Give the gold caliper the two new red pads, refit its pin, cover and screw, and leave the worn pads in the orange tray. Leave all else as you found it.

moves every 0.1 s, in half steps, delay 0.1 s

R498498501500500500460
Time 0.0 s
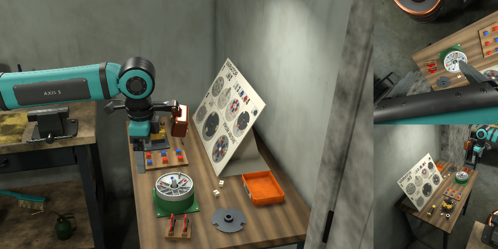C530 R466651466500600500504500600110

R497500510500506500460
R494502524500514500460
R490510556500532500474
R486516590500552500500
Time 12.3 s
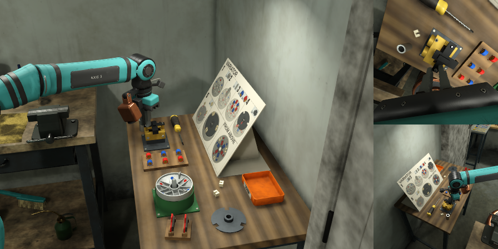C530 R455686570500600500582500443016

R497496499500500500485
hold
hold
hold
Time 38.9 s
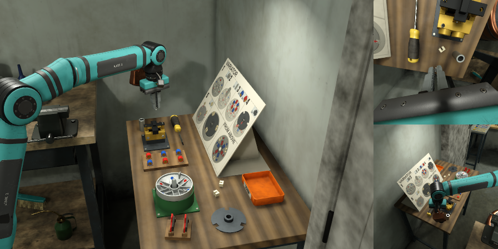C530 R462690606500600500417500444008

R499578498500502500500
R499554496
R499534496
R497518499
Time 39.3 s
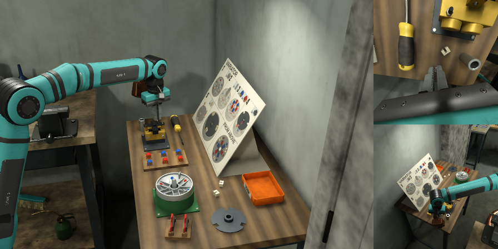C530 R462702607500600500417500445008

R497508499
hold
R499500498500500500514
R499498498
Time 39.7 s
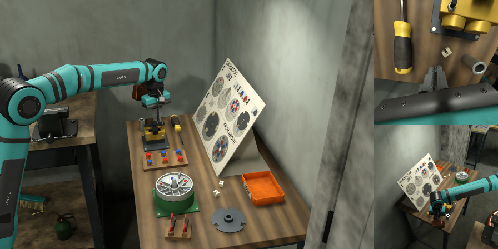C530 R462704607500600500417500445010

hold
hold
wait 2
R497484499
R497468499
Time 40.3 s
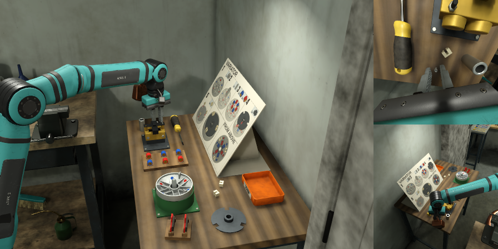C530 R462704607500600500417500445022

R497434499
R499406496
R498382486502504499500
R498376468502510499504
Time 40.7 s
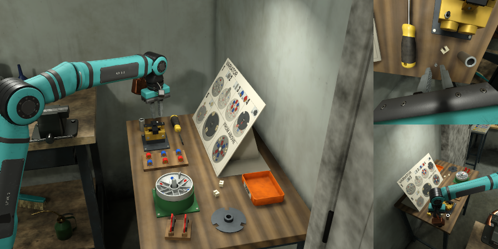C530 R462693606500600500416500445022

R498400432503522501500
R497434396505532502500
R497466370505540502500
R499484358507544501500
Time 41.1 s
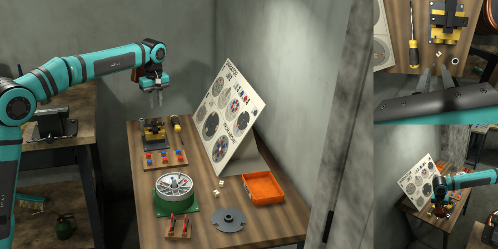C530 R463680593499600502409500458026

R497494365505544502500
R498500382505538502500
R499510416503528501500
R499522449
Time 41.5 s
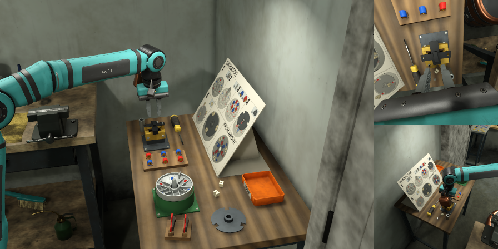C530 R462680574499600506402500478026

R497528477
R498528490500502500500
R499520496
R499512496
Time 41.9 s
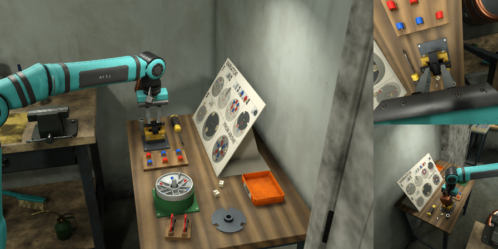C530 R462685572499600506402500481026

hold
hold
hold
R497496499500500500474
hold
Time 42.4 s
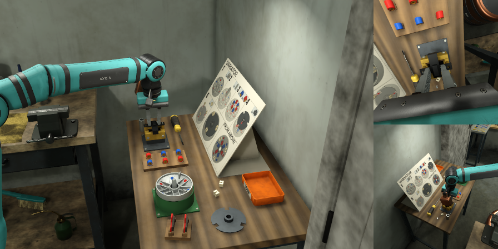C530 R463686572499600506402500481026

hold
hold
hold
hold
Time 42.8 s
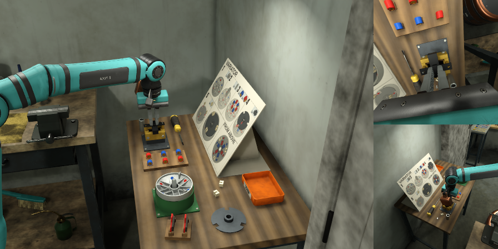C530 R462686572499600506402500481011

hold
R499494498
R499490498
R497486499
R497484499
R497484499
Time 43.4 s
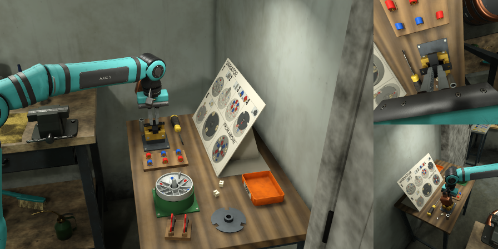C530 R463685572499600506402500481011

hold
R497490499
hold
hold
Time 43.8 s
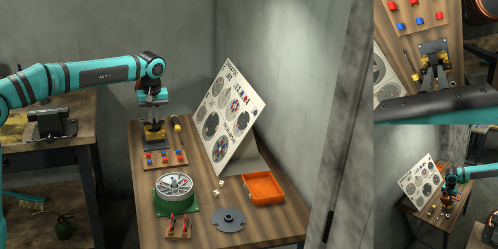C530 R463683572499600506402500481011

hold
hold
R497484499
R499468496
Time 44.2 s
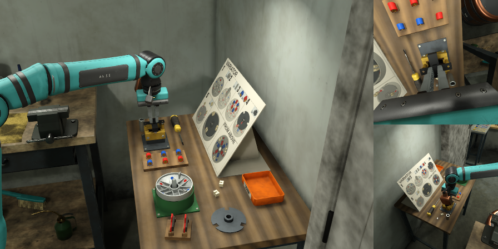C530 R463683572499600506402500481011

R498452484497498499500
R498444462495496498500
R499456423488490496500
R498474387481486497500
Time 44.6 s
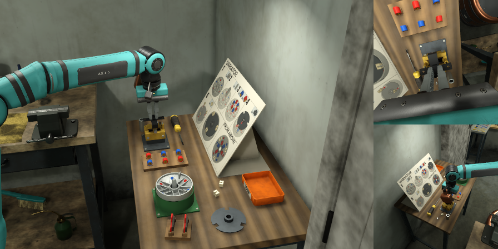C530 R462677569499600504402500480011

R498490361476482494500
R499498347474480493500
R499498343473480492500
R499498341473480492500
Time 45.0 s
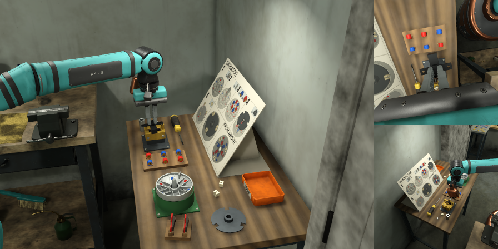C530 R463675548502600493404500470011

R499500341475480491500
R499508347475482491500
R499536369477484492500
R499570397482488492500
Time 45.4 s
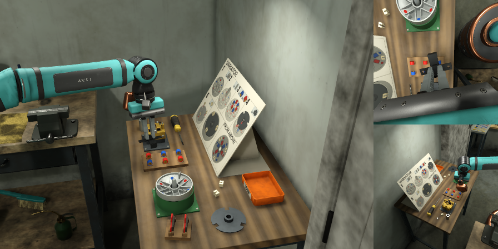C530 R463676524508598480408500461011

R500606435
R499624466
R498616486497498499500
R498596494
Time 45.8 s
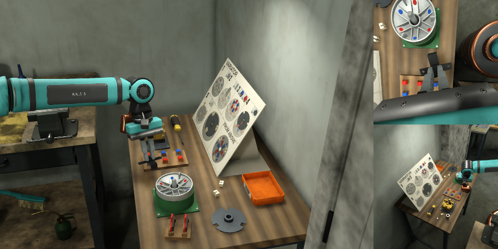C530 R463691514512596474410500457011

R497564497
R497540499
R497522499
R497512499
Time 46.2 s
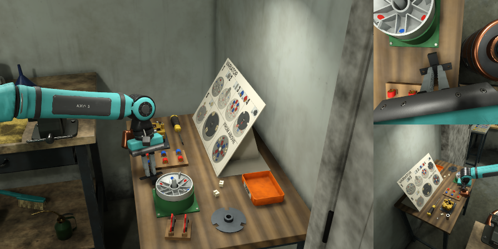C530 R463702514512596474410499457011

R497506499
R497500499500500500513
hold
hold
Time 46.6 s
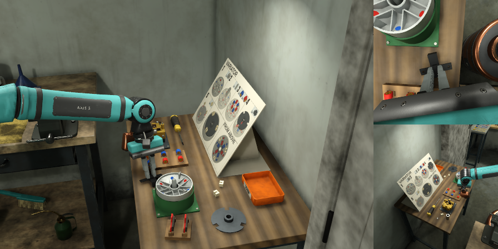C530 R463704514512596474410499457024

hold
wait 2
R496482501
R496464506
R495432509
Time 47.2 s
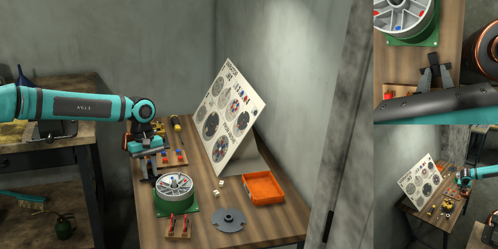C530 R463702514512596474410499457024

R494406511
R496386521504502500500
R497382540507506501510
R498410576513512506500
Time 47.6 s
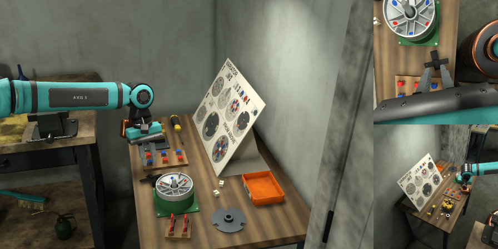C530 R462687517511596475410500457034

R501444610518516508500
R504476634521520509500
R505492647523522508500
R505498651525524507500
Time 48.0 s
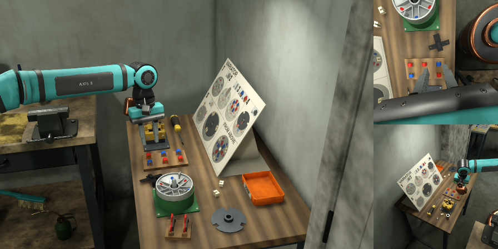C530 R463680536505599484406500466034

R504502649525524507500
R503506635524522506500
R503514615521518504500
R502526579516512502500
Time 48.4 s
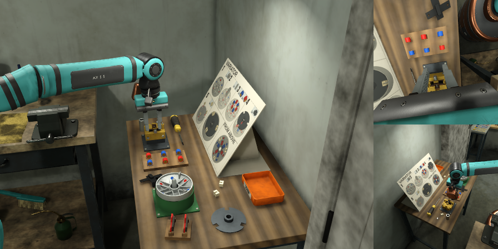C530 R464681558501600496402500478034

R501534545
R499528518
R499516503503502501500
R497504499
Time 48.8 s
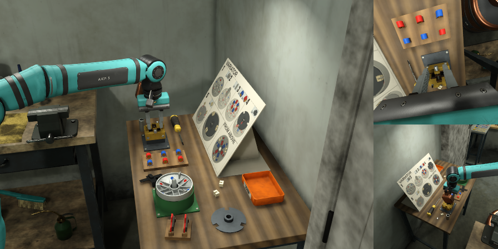C530 R464685563500600500402500481034

hold
hold
hold
R497506499500500500490
R497516499
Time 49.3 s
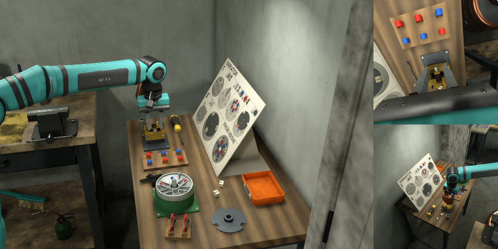C530 R464686563500600500402500481033

R497526499
R499528498
R499520498
R499512498
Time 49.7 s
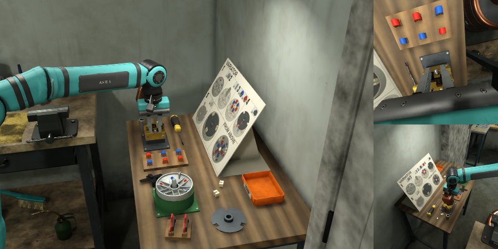C530 R464690563500600500402500481024

hold
hold
hold
R497498499500500500476
hold
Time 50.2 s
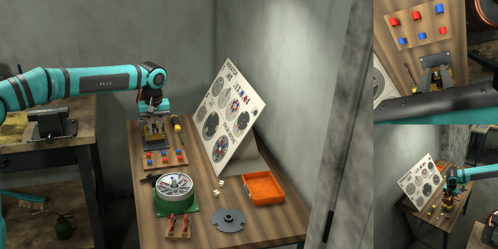C530 R464691563500600500402500481024

hold
hold
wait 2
R500498489
R501498482
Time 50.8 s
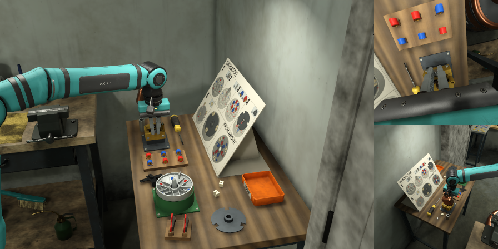C530 R464691563500600500402500481011

R502498473
R503498469
R504496468
R504496468
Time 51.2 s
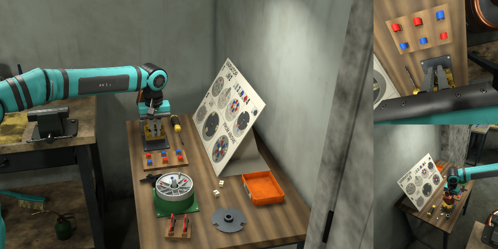C530 R465691559500600500402500481011

R505498470504500499500
R504500473506500500500
R503504480516500502500
R500506489521500504500
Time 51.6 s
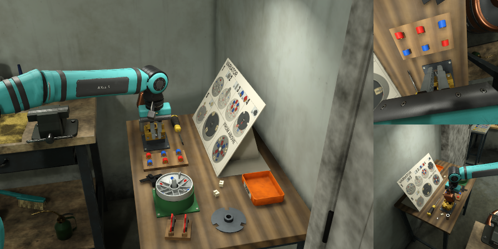C530 R466691555499600503402500481011

R498506494521500504500
R497502499516500502500
R497500499
R497498499504500500511
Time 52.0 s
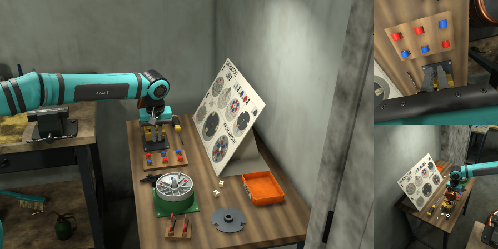C530 R466693555498599512402500481011

hold
hold
hold
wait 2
R499482498
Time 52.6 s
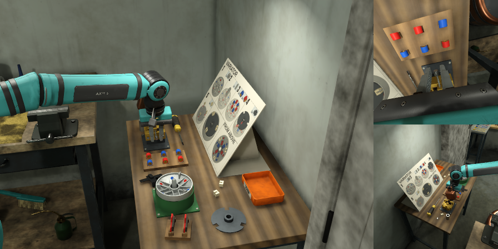C530 R466693555497599513402500481022

R497468503497500499500
R492456529493500499500
R485456560488500496500
R481468587483500496500
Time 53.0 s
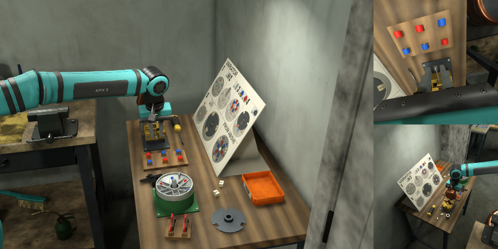C530 R465688558498599510402500481022

R479482597481500495500
R482496578483500496500
R487508555488500498500
R492516527
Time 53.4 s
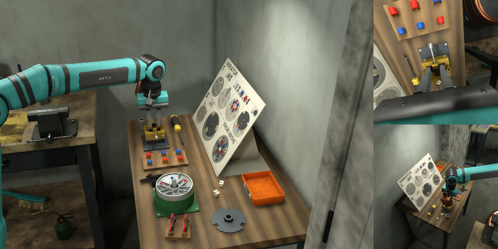C530 R463686572500600501402500481022

R496520510
R496518501
R497510499
hold
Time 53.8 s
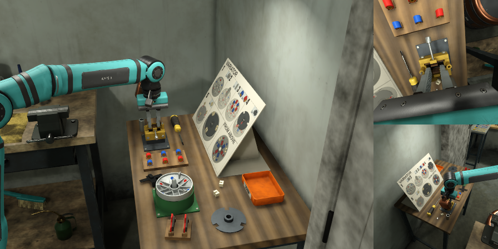C530 R462689573500600500402500481022

hold
R499498498500500500478
hold
hold
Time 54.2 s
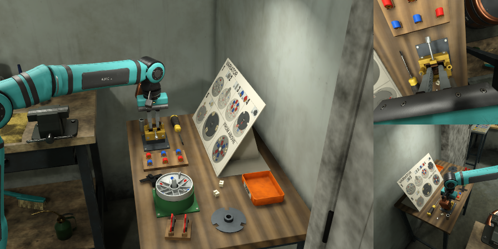C530 R462690573500600500402500481016

hold
hold
R497498499
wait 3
R497486499
R497472499
R497456499
R497442497
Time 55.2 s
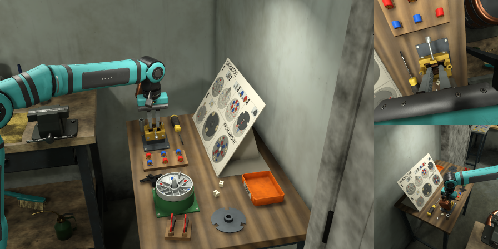C530 R462688573500600500402500481016

R497430497
R499414496
R504398490
R515396479
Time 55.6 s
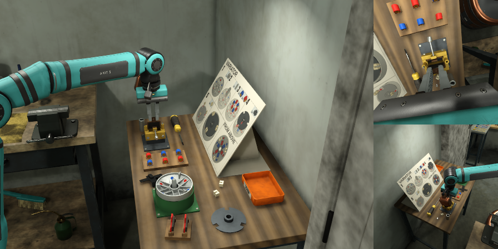C530 R462678573500600500402500481016

R538426450
R561460422
R579488397
R588502387
